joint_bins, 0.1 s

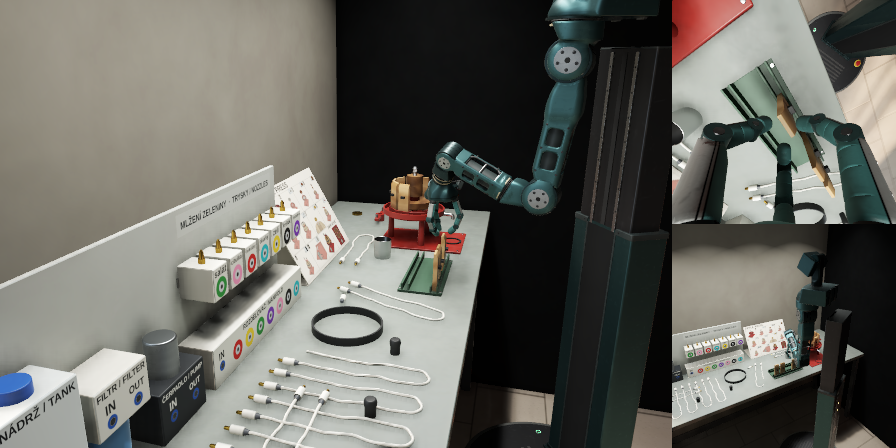R joints 41 0 116 -29 -90 -140, 284 -252 135, -5 3 -100, -1 100 3, 34, tips 0 -25 152, 22 13 152, -22 13 152. Torso joints 841. Base. Camera 926 1255 637, -20 -94 -29, -98 21 -1

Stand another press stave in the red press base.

128 127 124 128 132 130 58 128 128 128 128 128 128 128 128 128 128 128 128 128
